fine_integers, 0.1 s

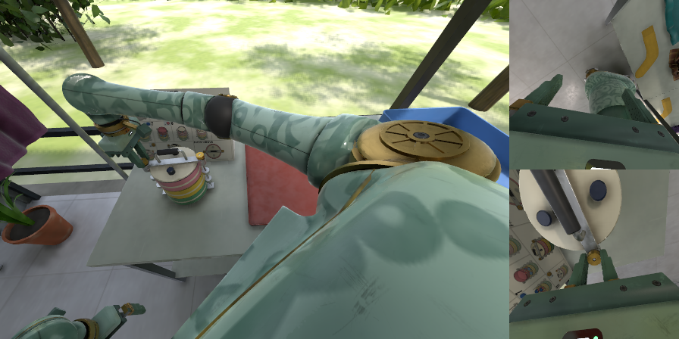R 602 -99 990, 1 0 -100, -63 78 0, 23. L 343 218 769, 0 0 -100, 0 -100 0, 110. Base. Head -50 52. Camera 109 -57 1385, 40 -47 -78, -76 -65 0
60169,-9874,98954,-10506,29554,-43,2317,34296,21797,76903,-31415,-2,15,11000,0,0,0,-8662,8993

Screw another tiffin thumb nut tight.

60154,-9943,98902,-3726,31156,-59,1313,34294,21778,76912,-31413,-1,7,11000,-4,-6,-2,-8660,8993
